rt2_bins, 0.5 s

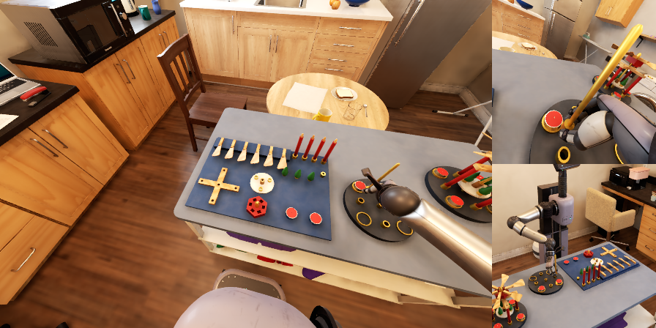R 497 -329 70, 35 22 -91, 57 -82 1, 11, tips 13 25 104, 19 48 105, 5 48 105, -8 36 47. Base. Camera 122 14 607, 58 14 -81, 23 -97 0

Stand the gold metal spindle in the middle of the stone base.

0 113 96 123 125 132 115 255 128 128 128 128 128 128 128 128 128 128 128 128 128 128 128
